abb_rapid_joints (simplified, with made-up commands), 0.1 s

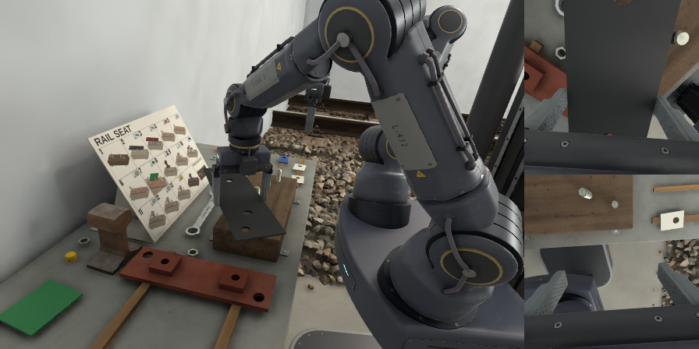R joints -11 -21 -14 120 -26 80 10, 253 -322 285, 0 0 -100, -15 -99 0, 110. L joints -26 43 15 93 -30 61 -10, 423 -36 167, 1 0 -100, -92 -40 -1, 103. Torso joints 441. Base. Camera 368 584 514, 2 -91 -42, -100 -5 8
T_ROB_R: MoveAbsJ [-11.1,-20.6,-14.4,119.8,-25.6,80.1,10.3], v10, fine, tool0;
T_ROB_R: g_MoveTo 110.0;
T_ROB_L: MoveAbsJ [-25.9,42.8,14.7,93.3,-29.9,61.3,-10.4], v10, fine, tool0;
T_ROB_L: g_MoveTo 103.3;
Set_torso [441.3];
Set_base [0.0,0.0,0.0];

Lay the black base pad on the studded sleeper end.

T_ROB_R: MoveAbsJ [-11.1,-20.5,-14.5,119.9,-25.6,79.9,10.3], v10, fine, tool0;
T_ROB_L: MoveAbsJ [-28.9,46.1,19.2,88.6,-31.4,65.3,-14.2], v300, fine, tool0;
T_ROB_L: g_MoveTo 93.5;
Set_torso [442.3];
Set_base [0.0,-0.1,0.0];
